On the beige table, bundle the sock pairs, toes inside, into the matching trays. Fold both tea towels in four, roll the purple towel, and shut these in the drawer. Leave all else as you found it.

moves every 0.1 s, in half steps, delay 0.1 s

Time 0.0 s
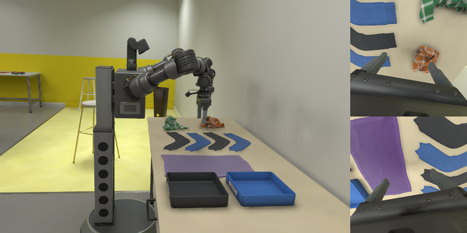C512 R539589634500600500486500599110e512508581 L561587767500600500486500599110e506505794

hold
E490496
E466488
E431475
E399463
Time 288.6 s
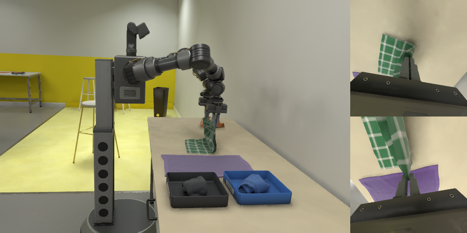C512 R561600642500600500599500511008e529502598 L555599695500600500599500512002e516505739

R510528501500506500500 L522530502500506498500e503534486
R504528502500506500500 L512528501500506498500e503532490
R496526502500506498500 L500528500500506500500
R488530499 L492530499
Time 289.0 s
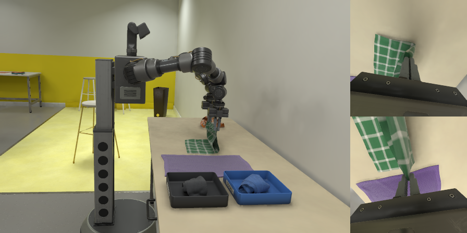C512 R563605642500600500600500507008e530505599 L559605695500600500600500507002e517512737

R478530498500502500500 L484532499500502500500
R472532498500502500500 L476530498500502500500
R464532499500504500500 L468532499
R460532499 L466530499500502500500
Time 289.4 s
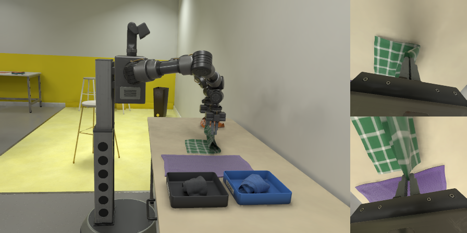C512 R558611642500600500600500505008e531509598 L556611695500600501600500505002e518516738

R460530499 L466532499500502500500
R462532497500502502500 L466532497500504500500e509530519
R464532497e497534482 L468532497
R468530497e496542480 L470532498
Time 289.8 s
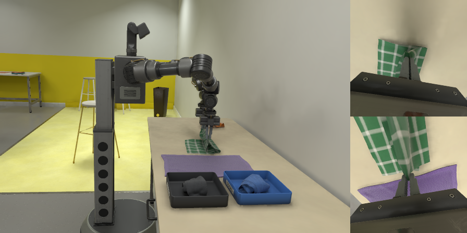C512 R551618642500600500600500503008e531513596 L549618694500600500600500503002e519520741

R468530497 L472530498
R468530497 L470530498
R468530499 L470528498
R468532499 L470530500
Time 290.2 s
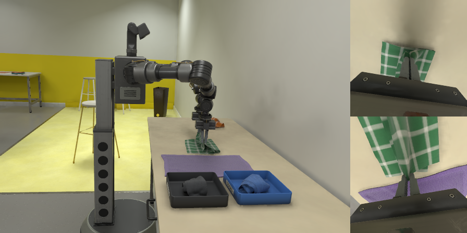C512 R545624641500600500600500503008e530520593 L543624694500600501600500503002e520525742

R468530497 L468532497
R468530495500502500500 L468530497
R468530495 L468530497500502500500
R468528497 L470528498
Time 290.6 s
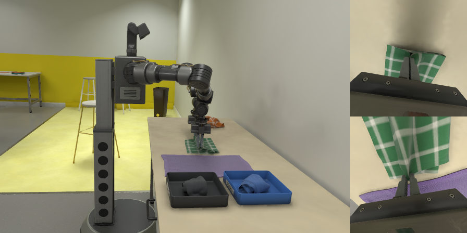C512 R539630641500600500600500503008e530525592 L537630693500600501600500503002e520529743

R480518500 L480518498
hold
L498500502
hold
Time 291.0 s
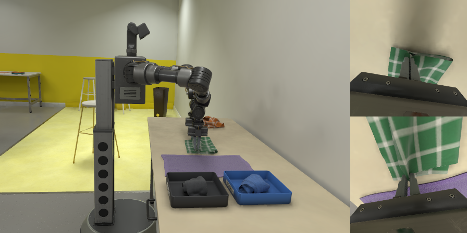C512 R535633640500600500600500502008e529528591 L534633693500600501600500502002e520532743

hold
L500500500
hold
R498500500
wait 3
R496504500 L498506500
R494510500 L494510500
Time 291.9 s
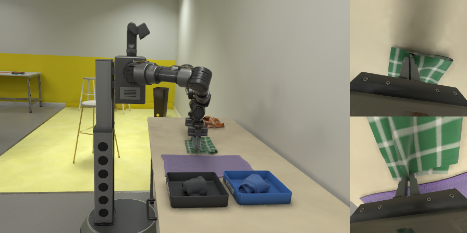C512 R535633640500600500600500502008e529528591 L534633693500600501600500502002e520532743

R492514499 L492514499
R494514500 L492514499
R494514500 L494516502
R492514499500500500510 L494514502500500500511
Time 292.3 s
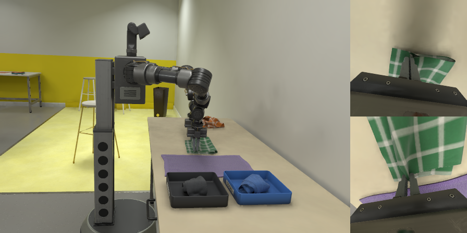C512 R534635640500600500600500502008e529530591 L533635693500600501600500502002e520534743

R492510499500500500505 L492510501
R490504499500500500509 L490506499500500500515
R490500499 L490504499
R490500501500500500518 L490500499498500500509e502494498
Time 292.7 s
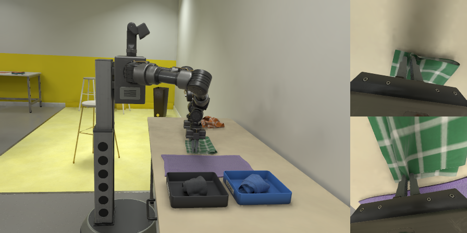C512 R532637640500600500600500502008e529531591 L531637693500600501600500502017e520535743

R490500501 L490500501e502494500
R488500501500500500520 L490500501500500500509
R488500499 L490500501
R490500499500500500509 L490500499500500500508
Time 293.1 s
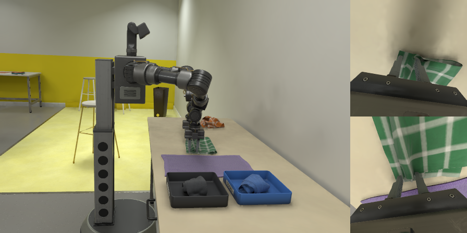C512 R530637640500600500600500502034e529532591 L529637693500600500600500502035e520534743

R490500499 L490500499
R490500501500500500509 L488500501500500500509
R488500501 L488500501
R490496501 L490496499
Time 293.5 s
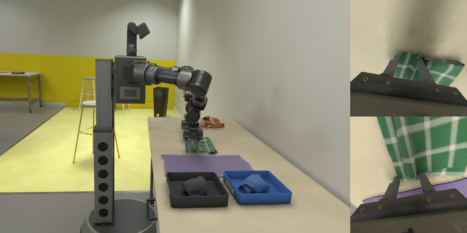C512 R528637640500600500600500502052e529532590 L527637693500600500600500502052e520535743

R494484500 L494484500
R498470498 L496470502
R500460496 L498460504
R500458496 L498460506
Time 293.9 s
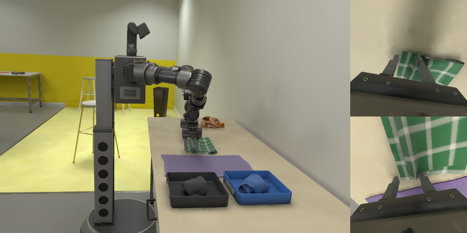C512 R527635640500600500600500502052e529530590 L526635693500600500600500502052e520533744

R500460496 L500460506
R500464494500502500500 L500464506500502502500
R500466494500512500500 L501466508500512500500
R501466490500524500500 L499468512500524500500
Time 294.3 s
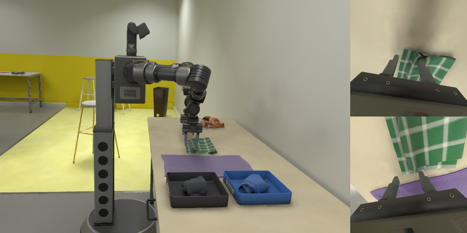C512 R527627639500600500600500502052e527525588 L526627694500600500600500502052e521527746

R501466488500532500500 L498468520500532500500
R501466486500532500497 L500468526500532500497
R503466484500532500500 L501468532500532500500
R503466482500532500500 L501470536500532500500e500462528
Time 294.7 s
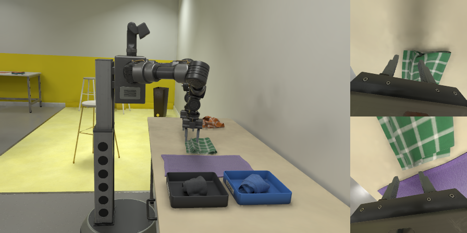C512 R528620637500600500599500484052e525520584 L526621697500600500599500484051e521521750

R504468478500532500500 L502470544500532500500e499458536
R502468474500532500500 L502470550500532500500
R504468472500534500500 L503470556500532502500
R504468470500534500500 L503472560500532502500
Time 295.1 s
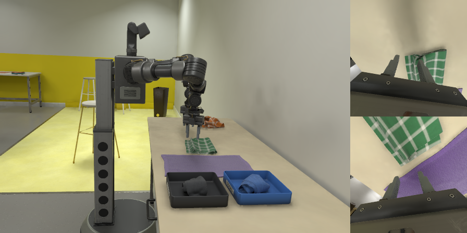C512 R528614632500600501593500463049e521516579 L526615705501600500593499463049e521513758

R507468468498532500497 L505474567500534500500
R505470464500532500500 L506474573500534500497
R505470462500532500500 L506474579500532500500
R505472460500532500500 L505476583502532500500
